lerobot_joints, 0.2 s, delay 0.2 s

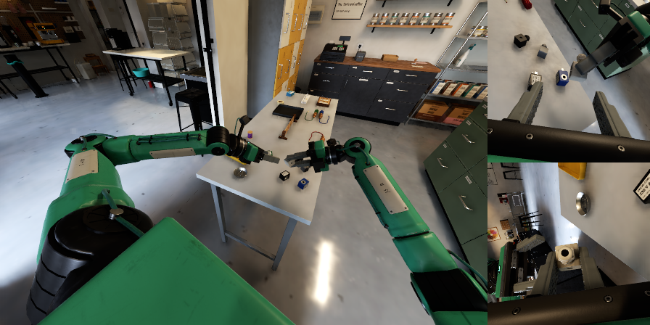R joints 60 3 -50 71 -80 74 27, 611 179 1019, -28 85 -44, 22 -39 -89, 27. L joints 49 76 -53 130 64 -34 -140, 557 245 1045, 67 -56 -48, -48 -83 30, 66. Torso joints 631. Camera 123 52 1429, 61 44 -66, 59 -81 0
{"right_j1.pos": 60.0, "right_j2.pos": 3.2, "right_j3.pos": -50.5, "right_j4.pos": 71.0, "right_j5.pos": -79.9, "right_j6.pos": 73.6, "right_j7.pos": 27.4, "right_grip.pos": 25, "left_j1.pos": 49.4, "left_j2.pos": 75.7, "left_j3.pos": -53.0, "left_j4.pos": 129.9, "left_j5.pos": 63.8, "left_j6.pos": -34.2, "left_j7.pos": -140.3, "left_grip.pos": 60, "t1.pos": 631.1}

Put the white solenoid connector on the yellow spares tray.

{"right_j1.pos": 59.2, "right_j2.pos": 3.1, "right_j3.pos": -50.0, "right_j4.pos": 71.8, "right_j5.pos": -80.4, "right_j6.pos": 73.8, "right_j7.pos": 33.0, "right_grip.pos": 0, "left_j1.pos": 48.8, "left_j2.pos": 73.7, "left_j3.pos": -53.2, "left_j4.pos": 130.4, "left_j5.pos": 61.8, "left_j6.pos": -33.9, "left_j7.pos": -139.4, "left_grip.pos": 60, "t1.pos": 631.7}
